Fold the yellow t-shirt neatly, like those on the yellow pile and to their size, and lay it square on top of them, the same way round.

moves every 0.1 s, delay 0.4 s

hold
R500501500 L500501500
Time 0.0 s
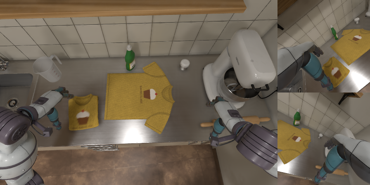C566 R577657286499600500513500599119t521487652i530630654m506630655e668666235 L422662296500600501488501401119t521513652i530370654m506370654e377700220

hold
Re502497498 Le498496495
Re503495496 Le496493490
Re503495496 L500500500e495492488
Re504495496 Le494492487
R500501500e504494495 Le494490485
Re504493495 L500501500e494488483
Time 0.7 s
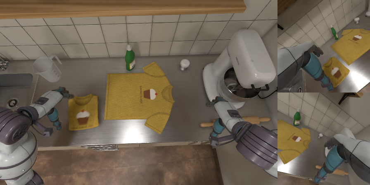C566 R577657286499600500513500599119t521487652i530630654m506630655e668665234 L422662296500600501488501401119t521513652i530370654m506370654e376699218

Re504492495 Le493486482
Re504492495 Le492485481
R500501500e504492495 Le493486483
Re504492495 Le494486484
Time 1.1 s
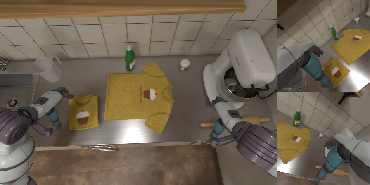C566 R577657286499600500513500599119t521487652i530630654m506630655e670662232 L422662296500600501488501401119t521513652i530370654m506370654e374694212

Re504492495 Le494485483
R500500500e504491495 Le494482481
Re503491495 L499500499e494483483
Re503493496 Le495486486
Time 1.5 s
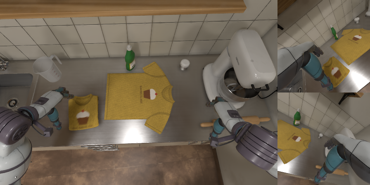C566 R577657286500600500513500599119t521487652i530630654m506630655e672659230 L422662296500600500488500401119t521513652i530370654m506370654e371688205

R500500500e502495497 L500500500e497490490
Re501495496 Le498492493
R500499500 L500499500
Le499496497
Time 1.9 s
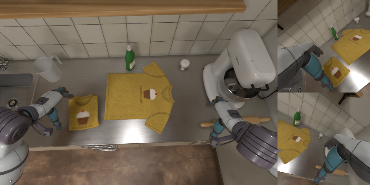C566 R577657286499600500514500599119t521487652i530630654m506630655e673655228 L422662296500600500488500401119t521514652i530370654m506370654e369681198

R500499500 L500499500
hold
hold
hold
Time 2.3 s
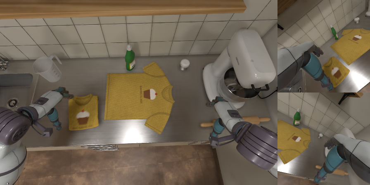C566 R577657286499600500513500599119t521487652i530630654m506630655e673653227 L422662296500600501487501401119t521513652i530370654m506370654e369679196

R499500503t500502501i500498501m500498500e500496500 L501500503t500498501i500502501m500502500
R497500506t500505501i500495501m500494500e500493500 L503500506t500495501i500505501m500506500
R495501513500499500500t500508501i500492501m500491500 L505500511500499500500t500492501i500508501m500509500
R493503521t500510501i500491500m500490500 L507501517t500490501i500509500m500510500
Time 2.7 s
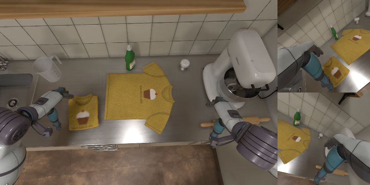C566 R577657286499600500513500599119t521487652i530630654m506630655e674653227 L422662296500600501487501401119t521513652i530370654m506370654e368678196

R490506529500499500500t500510500i500490500m500490500e494479501 L511504524500499500500t500490500i500510500m500510500e506507516
R487507536t500510500i500490500m500490500e491478504 L514505530500499500500t500490500i500510500m500510500e519514537
R487507539501498501500t500510500i500490500m500489500 L515505532500498500500t500490500i500510500m500511500
R485513543t500511500i500490500m500489500 L518510536t500489500i500510500m500511500
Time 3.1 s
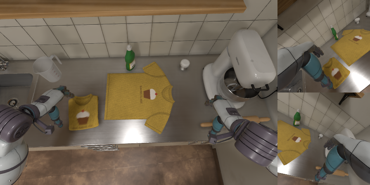C566 R576657290500600500513500599108t522493653i530622655m506623654e672652229 L423662299500600501488501401109t522507653i530378655m506377654e371681202

R485514545501498500500t500511500i500490500m500489500 L518511537501498501500t500489500i500510500m500511500
R485516543501498500500t500510500i500489500m500489500 L517513536501498501500t500490500i500511500m500511500
R485517540501498500500t500509500i500489500m500489500 L515514533501498500500t500490500i500511500m500511500
R486518539502498500500t500509500i500495500m500495500 L515516531501498500500t500491500i500505500m500505500
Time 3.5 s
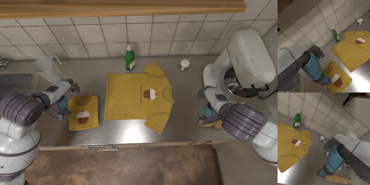C566 R570661305500600499510501599082t522506653i530609655m506609654e665647234 L429664312501600500491500400082t522494653i530391655m506391654e380687219

R487520537502497501500t500502500i500495500m500495500 L514519531501498501500t500498500i500505500m500505500
R488522536t500502500 L514521530501498501500t500498500
R489524535501498500500m500499500 L514521529501498500500m500501500
R489524533501498500500t500510499i500493499m500497499 L513522527501498500500t500490499i500507499m500503499
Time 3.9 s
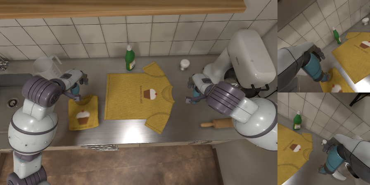C566 R563668324500600499508501600056t522519653i530595655m506595655e655651243 L436670328501600500493500400056t522481653i530405655m506405654e389691230

R488525531501498500500t500502500i500500499m500499500 L511524525501498500500t500498500i500500499m500501500
R489525529502498500500i500501500 L511525524501498500500i500499500
R491527527502498500500t500497500 L511525523501498500500
R492528526501498500500t500499500 L510526522501498500500m500499500
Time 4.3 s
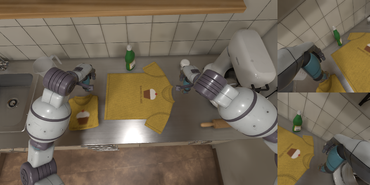C566 R558678339500600499504501600049t522522653i530592655m506592654e647656249 L442679341500600500496500400049t522477653i530408655m506408654e396695238

R492528525501498501500 L510527521
R492529523501498501500 L509527519501498500500
R493529521501498500500 L508528518500498500500
R494529520501498500500 L508527517500498500500e508508504
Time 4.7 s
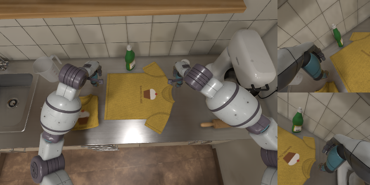C566 R553689352501600499501501600047t521524653i530591655m506591654e639661253 L447690352500600500499500400047t522475653i530409655m506409654e402699242

R494532518 L507530515
R495534516 L506533513
R496534513 L505534511
R496533510 L505532509
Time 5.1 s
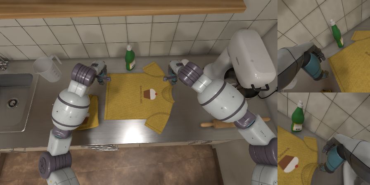C566 R550700361500600499498501600047t521524653i530591655m506591654e634665256 L450700359500600500502500400047t522476653i530409655m506408654e406703245

R498527507 L504527506
R499521505 L502521504
R499513503 L501513503
R499508501 L501507502
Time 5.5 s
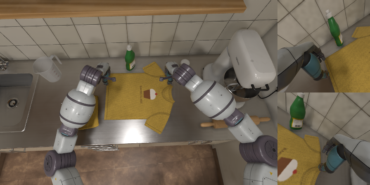C566 R548716368500600499497501600047t521524653i530591655m506591654e628674258 L453716366500600499503499400047t522476653i530409655m506408654e410709245

L500504500
hold
hold
hold
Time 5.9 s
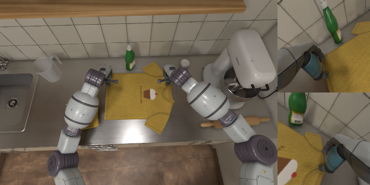C566 R547724370500600500497500600047t521524653i530591655m506591654e627677258 L454724368500600500503500400047t522476653i530409655m506408654e411712245

R500502500 L500502500
R499504500 L500504500
R499506500 L500506500
R499507500 L500507501
R499507499 L500507501
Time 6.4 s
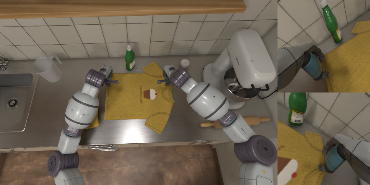C566 R547725370500600500497500600047t521524653i530591655m506591654e627677258 L454725368500600500503500400047t522476653i530409655m506408654e411712244

R499507499 L501507500
R499506499 L500506500
R499505499 L500504500
L500502500
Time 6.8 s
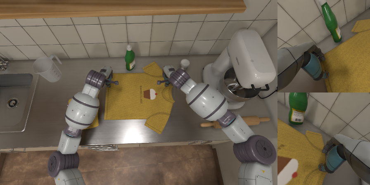C566 R547727370500600500497500600047t521524653i530591655m506591654e627679258 L454728368500600500503500400047t522476653i530409655m506408654e411713244

hold
hold
L500501500
R500502500 L500502500
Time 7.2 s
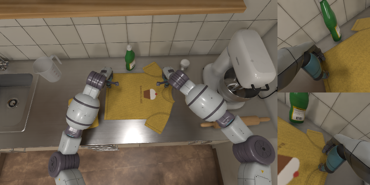C566 R546730370500600500497500600047t521524653i530591655m506591654e627680258 L454730368500600500503500400047t522476653i530409655m506408654e411714243

R500503500 L500503500
R500504500 L500503500
R500504500 L500503500
R500504500 L500503500
R500504500 L500504500
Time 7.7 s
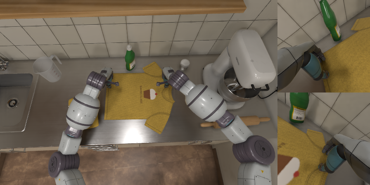C566 R546730370500600500497500600047t521524653i530591655m506591654e627680258 L454730368500600500503500400047t522476653i530409655m506408654e411714243

Li500499500
R500505501i500501500
Rm500501500
L500505500
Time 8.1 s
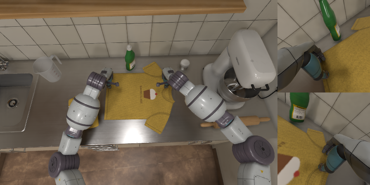C566 R546731370500600500497500600046t521524653i530591655m506591654e627681258 L454731368500600500503500400047t522476653i530409655m506408654e411715243

hold
Lt500501500m500501501
hold
Li501501500
L500505501
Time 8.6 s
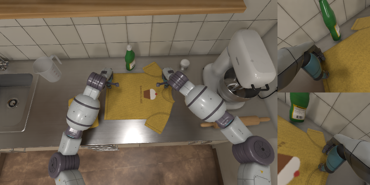C566 R546731370500600500497500600047t521524653i530592655m506592654e626681258 L454731368500600501503501400047t522475653i530408655m506408654e411715243

Rt500499500
hold
Rt500503500i500497500m500497500 Lt500497500i500503500m500504500
Rt500504500i500495500m500495500 Lt500495500i499505500m500506500
hold
Rt500504500i500495500m500495500 L500504501t500495500i500505500m500505500
Rt500504500i500495500m500495500 Lt500496500i500505500m500505500
Rt500504500i500495500m500495500 L500505501t500496500i500505500m500505500
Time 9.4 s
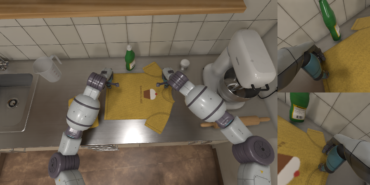C566 R546731370500600500497500600045t521525653i530590655m506590654e626681258 L454731368500600501503501400044t521475653i530410654m506411655e411715243

Rt500505500i500495500m500495500 Lt500495500i500505500m500505500
Rt500505500i500495500m500495500 Lt500495500i500505500m500505500
Rt500505500i500495500m500495500 Lt500495500i500505500m500505500
R500506501t500505500i500495500m500495500 Lt500495500i500505500m500505500
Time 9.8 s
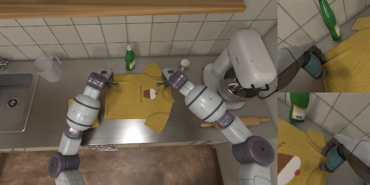C566 R546731370500600500497500600035t521528653i530584655m506584654e626681258 L454731368500600500503500400033t521470653i530416654m506418654e411715243

Rt501505500i500495500m500495500 Lt500494500i500505500m500505500
Rt501506500i500495500m500495500 Lt500494500i500505500m500505500
R501505501t501506500i500495500m500495500 Lt500494499i500505500m500505500
Rt500506500i500495500m500495500 Lt500494499i500505500m500505500
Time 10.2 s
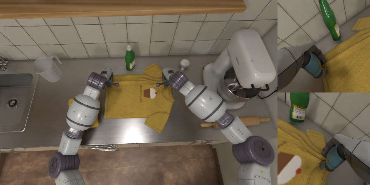C566 R546731370500600500497500600024t521533653i530578655m506577654e626681258 L454731368500600500503500400020t521464654i530423654m506424654e411715243

Rt500506500i500495500m500495500 Lt500495500i500505500m500505500
Rt500506500i500494500m500495500 Lt500496500i500505500m500505500
Rt500507500i500494500m500495500 Lt500496500i500505500m500505500
Rt500508499i500493499m500494499 Lt500495500i500505500m500505500
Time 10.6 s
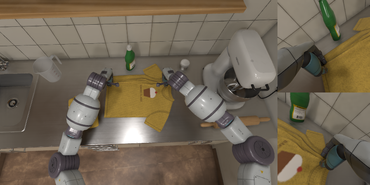C566 R546731370500600500497500600012t521539654i530571655m506571655e626681258 L454731368500600500503500400007t522458653i530429654m506431654e411715243

Rt500503499i500493499m500494500 Lt500494500i500505500m500505500
Rt501509498i500494498m500498499 Lt500497499m500501500
Rt502521494i499487495m500495497 Lt501485495i500510496m500505497
R500506501t504532488i499481491m501491495 Lt502473490i499518493m501509496
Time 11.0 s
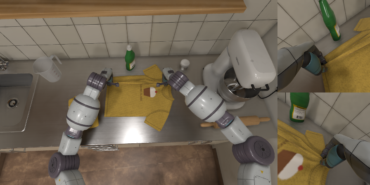C566 R546731370500600500497500600003t521543654i530566655m506566655e626681258 L454731368500600500503500400000t522455654i530434655m506436655e411715243

Rt504535486i499478490m501489494 Lt504465486i499523490m501511495
Lm501510495
hold
hold
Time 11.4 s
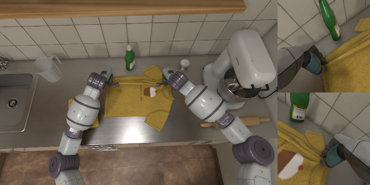C566 R546731370500600500497500600000t521544654i530564655m506565655e626681258 L454731368500600500503500400000t522454654i530436655m506439654e411715243

R501504501 L499503502
R501501501 L499501502
R500496502501500500500 L499496501501500500500
R500490502 L500490500
R501484500501500500500 L500485500502500501500
R501482499502500500500 L500482500
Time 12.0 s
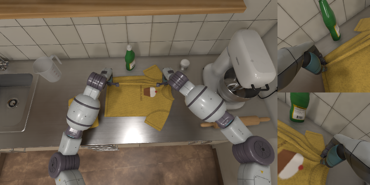C566 R546731370500600500497500600000t521544654i529565655m506565655e627680258 L454731368500600500503500400000t521454654i528436655m507440654e411715243

R501482500502501500500 L500482500501501500500
R501482501502501500500 L501482501502501500500
R501483501503500500500 L501482501503500500500
R502483500504500499500 L501483500504500500500
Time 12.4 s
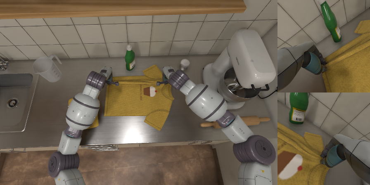C566 R546727370500600501497499600000t521544654i529565655m506565655e627679258 L454727368500600502503502400000t521454654i528436655m507440654e410714243

R502483499504500500500 L501483499504500500500
R502482499504500500500 L501483499504500500500
R502483500504500500500 L502483500504500500500
R502484500504500500500 L502483500504500500500
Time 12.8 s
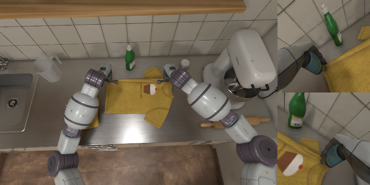C566 R547719370500600506498494600000t521545654i529565655m506565655e629674257 L455718369500600506502506400000t521454654i528436655m507440654e410711244

R503485500504500500500 L502484500504500500500
R503486500504500500500 L502486500504500500500
R502490500 L501490500503500500500
R501495500501500500500 L500494500
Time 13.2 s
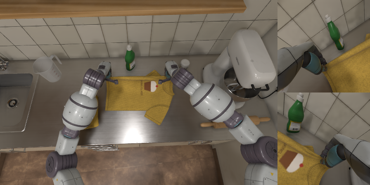C566 R547711371500599512498488599000t521545654i529565655m506565655e631672257 L455712369500599511502511401000t521454654i528436655m507440654e409710244

R500498500
hold
hold
hold
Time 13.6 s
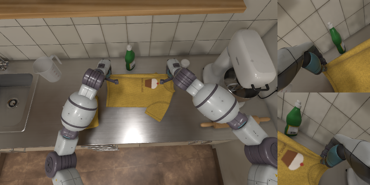C566 R548705371500599517498483599000t521545654i529565655m506565655e634670256 L456705369500599517502517401000t521454654i528436655m507440654e409709244

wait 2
R500500500 L500499500e498497499
R501498500 L501498500501500500500
R501496500501500500500 L501496500
R502495500 L502496500501500500500
R502493500502500500500 L502492501502500500500
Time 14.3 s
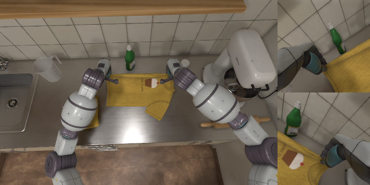C566 R548705371500599517498483599000t521545654i529565655m506565655e634670256 L456705369500599517502517401000t521454654i528436655m507440654e408709244

R503490501502500500500 L503490501502500500500
R504488501503500500500 L503488500503500500500
R505485501503500500500 L504486500503500500500
R505484500503500500500 L504484501503500500500
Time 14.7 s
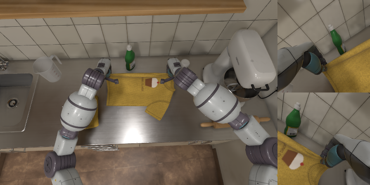C566 R549703371500598519498481598000t521545654i529565655m506565655e635669255 L457703369500598519502519402000t521454654i528436655m507440654e408708244

R505481500504500500500 L505482501504500500500
R505480501505500500500 L505480501505500500500
R506479501505500500500 L505479502505500501500
R506480501504500500500 L506479502504500501500
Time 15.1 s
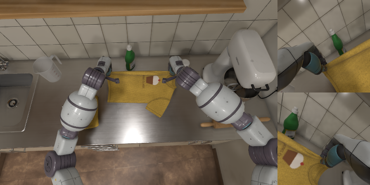C566 R551696371500597523498477597000t521545654i529565655m506565655e637666254 L458696370500597523502523403000t521454654i528436655m507440654e409707245

R506479502504500500500 L506480502504500500500
R506479502504500500500 L506479502505500500500
R506479501505500500500 L506478502505500500500
R506479501505500500500 L506478501505500500500e501492504
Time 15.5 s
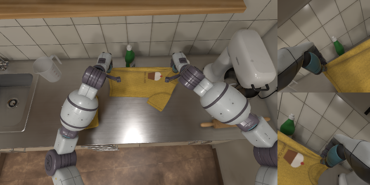C566 R553687372500595530498470595000t521545654i529565655m506565655e640663253 L461687370499596530501530404000t521454654i528436655m507440654e410705247

R506479502504500500500 L506479502505500500500
R506479502504500500500 L506479502504500500500
R506478502504500500500 L506480502504500500500
R507478502504500500500 L506479503504500500500
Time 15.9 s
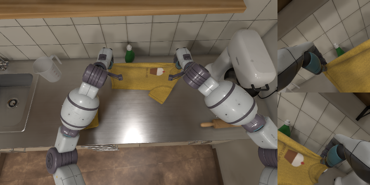C566 R556678373500593536498464593000t521545654i529565655m506565655e642660252 L463678372499593536502536407000t521454654i528436655m507440654e411702249

R506479502504500500500 L505478503504500500500
R506480502504500500500 L505479503504500500500
R506479503504500500500 L506479503504500500500
R505479503504500500500 L506479503504500500500
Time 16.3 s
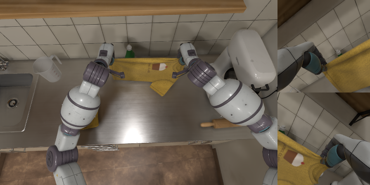C566 R558668374500591542498458591000t521545654i529565655m506565655e644657251 L466668373499591542501542409000t521454654i528436655m507440654e414700252

R505480503504500500500 L506480503504500500500
R506481503504500500500 L505481503504500500500
R506481502504500500500 L505481503504500500500
R505483502503501500500 L505483503503501500500
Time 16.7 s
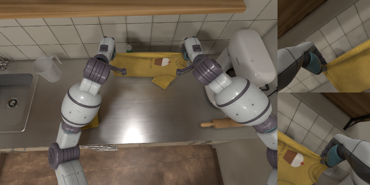C566 R561659376500588547498453588000t521545654i529565655m506565655e645654250 L469659375499588547501547412000t521454654i528436655m507440654e416697255

R504485502503501500500 L504485503503501500500e502492504
R503487502 L503488502503500500500
R503490502502500500500 L502490502
R503492501 L502491502502500500500
